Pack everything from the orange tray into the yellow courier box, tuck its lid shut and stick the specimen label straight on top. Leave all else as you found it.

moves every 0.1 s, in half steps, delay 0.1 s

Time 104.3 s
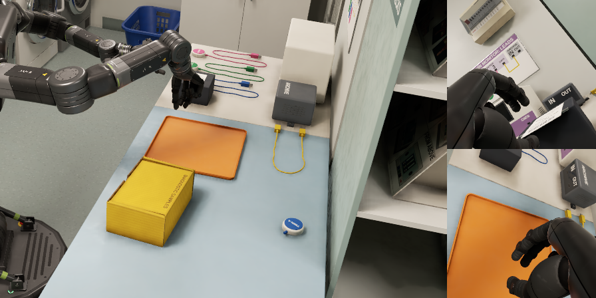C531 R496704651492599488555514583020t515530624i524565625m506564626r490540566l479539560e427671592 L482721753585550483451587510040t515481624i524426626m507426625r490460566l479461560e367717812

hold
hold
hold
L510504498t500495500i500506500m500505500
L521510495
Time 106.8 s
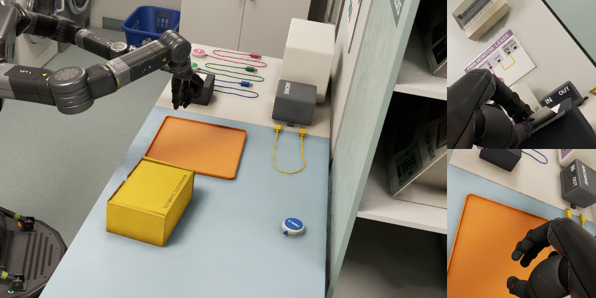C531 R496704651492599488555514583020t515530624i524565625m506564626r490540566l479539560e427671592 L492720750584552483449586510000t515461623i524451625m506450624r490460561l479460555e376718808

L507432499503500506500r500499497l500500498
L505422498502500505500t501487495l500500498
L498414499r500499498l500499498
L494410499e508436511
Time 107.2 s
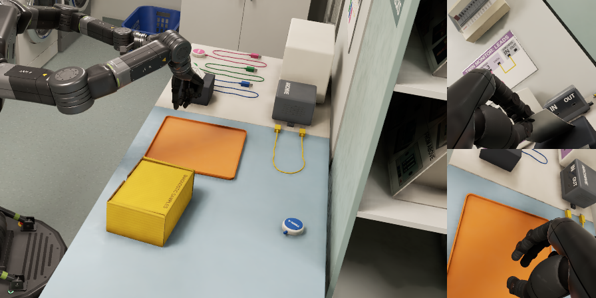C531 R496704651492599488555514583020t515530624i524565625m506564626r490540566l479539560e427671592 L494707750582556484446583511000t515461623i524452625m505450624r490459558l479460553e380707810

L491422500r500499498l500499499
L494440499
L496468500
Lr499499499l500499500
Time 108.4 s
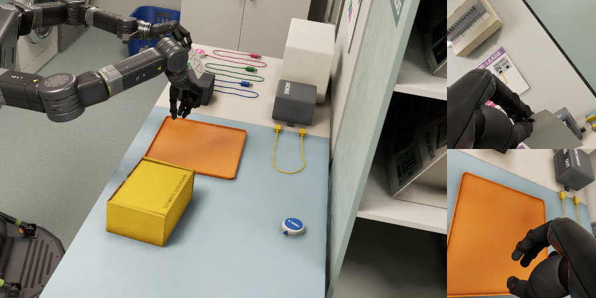C531 R495704629492599488560515579020t515530624i524565625m506564626r490540566l479539560e424671578 L499693729580556478446583515000t515461623i524452625m505450624r490457556l478458551e389696801

L497496497 B501439451
B501437450
B501439450
B501443453
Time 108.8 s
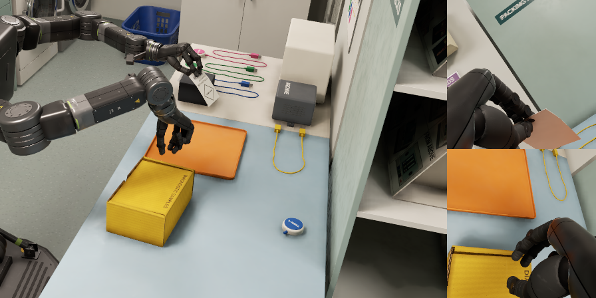C531 R488704581490599490571514569020t515530624i524565625m506564626r490540566l479539560e411671542 L507693679576556467449583523000t515461623i524452625m505450624r490457556l478458551e408695768

B501451459
B501461468
B501473478
B501487490
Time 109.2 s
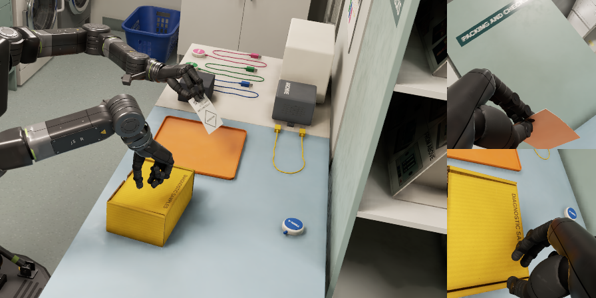C531 R478704544489599492578514561020t515530624i524565625m506564626r490540566l479539560e396671513 L507693640572556459452583529000t515461623i524452625m505450624r490457556l478458551e420695738

hold
hold
hold
hold
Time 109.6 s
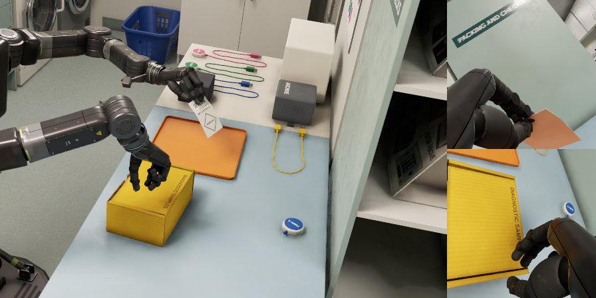C531 R478704544489599491578514560020t515530624i524565625m506564626r490540566l479539560e394671509 L508693639572556458452583528000t515461623i524452625m505450624r490457556l478458551e421695733

hold
hold
hold
hold
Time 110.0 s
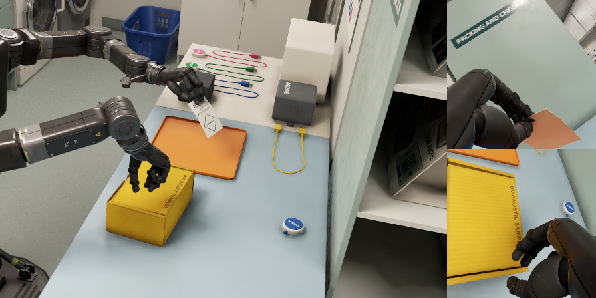C531 R478704542489599491579514560020t515530624i524565625m506564626r490540566l479539560e393671509 L508693637571556458452583529000t515461623i524452625m505450624r490457556l478458551e422695733

L488498474498496500500
L474500444498492500500
L461502409496490497500
L455500394496488497500e553522417
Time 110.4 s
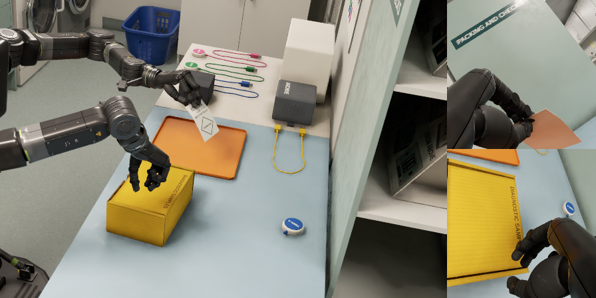C531 R478704543489599491579514560020t515530624i524565625m506564626r490540566l479539560e393671509 L505693631573556460451583526000t515461623i524452625m505450624r490457556l478458551e424697730

L450500385496486497500e557522399
L450498385496486497500i496510496e555520387
L448502385496486499500e549526376
L450500385494486499500e540522368
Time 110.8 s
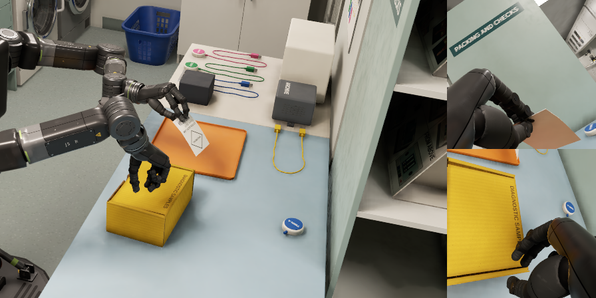C531 R478704542489599491579514560020t515530624i524565625m506564626r490540566l479539560e394671509 L496694609577553465450584519000t514461623i523452625m505450624r490457556l478458551e435701712

L450502387494484497500e529518361
L450502387496484497500t502486495i499508496e517516359
L450502387496486497500e505512357
L453500392496486499500e494508362
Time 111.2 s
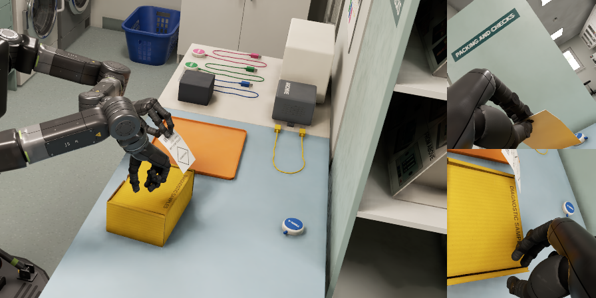C531 R478704542489599491579514560020t515530624i524565625m506564626r490540566l479539560e393671509 L487694587581552471450586511000t514461623i523452625m505450624r490457556l478458551e441705685

L461502411496488499500e489504385
L469500435496492499500e486500415
L483498467498496498500
hold
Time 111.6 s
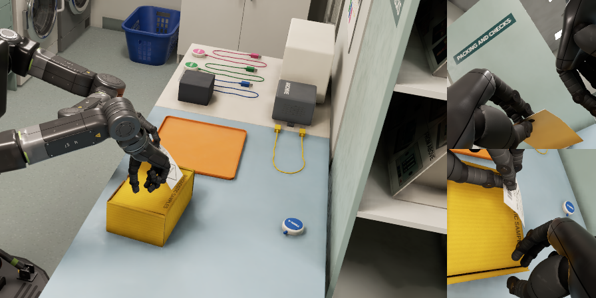C531 R478704542489599491579514560020t515530624i524565625m506564626r490540566l479539560e393671509 L480695570583551476449586506000t514461623i524452625m505449624r490457556l478458551e440706662

hold
hold
Li496510496
hold
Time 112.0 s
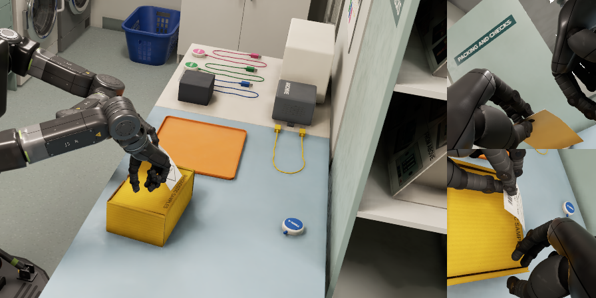C531 R478704542489599491579514560020t515530624i524565625m506564626r490540566l479539560e394671509 L480695570583550476450586506000t514461623i524452625m505449624r490457556l478458551e439706660

hold
L499498504
hold
hold
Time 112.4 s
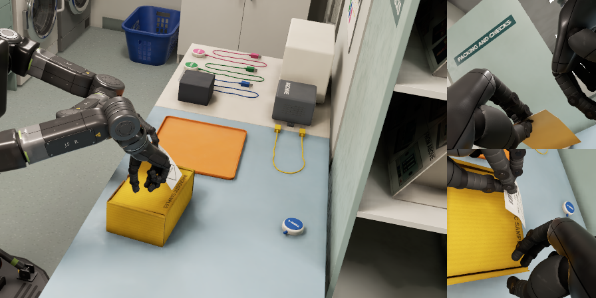C531 R478704542489599491579514560020t515530624i524565625m506564626r490540566l479539560e393671509 L480695570583550476450586506000t514461623i522452625m505450624r490457556l478458551e439706660

hold
R498498502500502500500 L495516505498500500500
R499498506 L491536507
R509504520 L487548508
R522508540500498500500 L485544508
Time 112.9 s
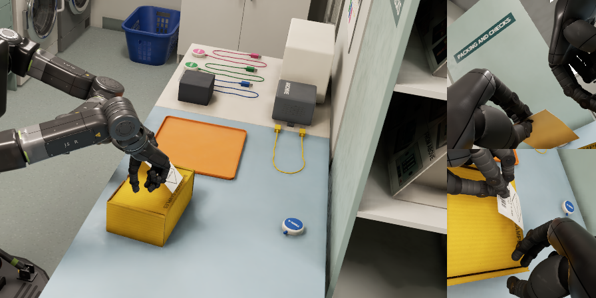C531 R478704543489599492579514559020t515530624i524565625m506564626r490540566l479539560e393671509 L479700570583550476450586505000t514461623i522452625m505450624r490457556l478458551e439708661

R536514560 L478542509e493522503
R540516569 L476538511i499509496e495520503
R542520573 L474538510e493520503
R538522568 L476540509e491524503
